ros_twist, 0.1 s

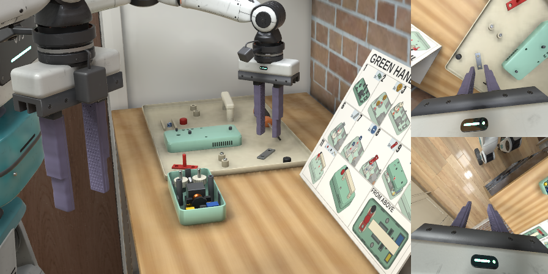R 323 -330 237, 0 0 -100, 52 85 0, 49. L 571 346 60, 0 0 -100, -88 47 0, 28. Base. Camera 529 -1031 574, -7 93 -36, 100 6 -3

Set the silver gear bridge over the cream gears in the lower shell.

right_twist: {linear: {x: 0.000, y: 0.000, z: 0.000}, angular: {x: 0.00, y: 0.00, z: 0.00}}
right_gripper: {position: 0.049}
left_twist: {linear: {x: -0.023, y: -0.041, z: -0.118}, angular: {x: 0.00, y: 0.00, z: 0.00}}
left_gripper: {position: 0.028}
cmd_vel: {linear: {x: 0.000, y: 0.000}, angular: {z: 0.00}}
